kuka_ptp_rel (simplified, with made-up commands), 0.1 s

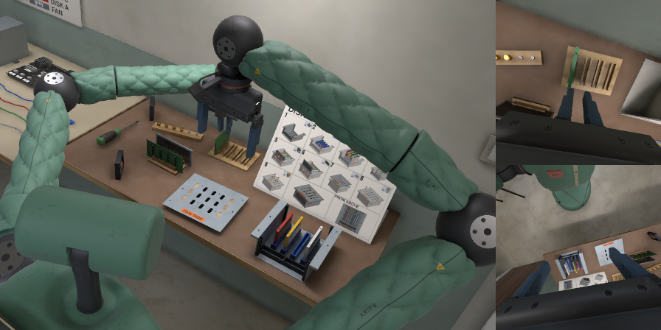R joints 132 29 -75 112 -41 105 -85, 425 3 483, 0 0 -100, 0 100 0, 110. L joints 107 45 -102 85 97 -86 -134, 907 311 121, 11 1 -99, 11 -99 0, 18. Torso joints 504. Base. Camera -243 -410 1034, 70 37 -61, 55 -82 13

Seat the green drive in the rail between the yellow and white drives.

R: PTP_REL {A1 -0.08, A2 0.06, A3 -0.03, A4 0.20, A5 -0.07, A6 -0.13, A7 0.05}
L: PTP_REL {A1 -0.28, A2 0.12, A3 0.13, A4 -0.74, A5 -0.12, A6 0.00, A7 -0.50}
SET_torso({t1 1.8})
